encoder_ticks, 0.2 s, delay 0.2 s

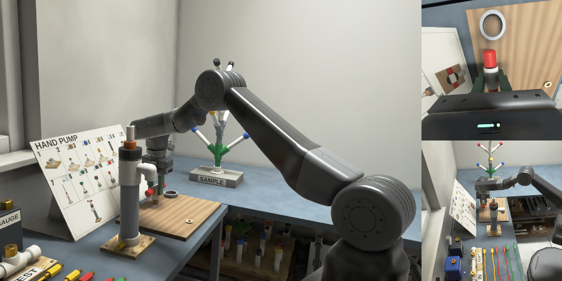R joints -5 71 36 0 73 69, 785 -3 65, 0 0 -100, -90 -43 0, 28. Torso joints 470. Base. Camera -146 614 476, 72 -67 -20, -67 -74 6
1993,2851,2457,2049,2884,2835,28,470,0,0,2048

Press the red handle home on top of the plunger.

1977,2780,2483,2049,2930,2850,1,470,0,0,2048
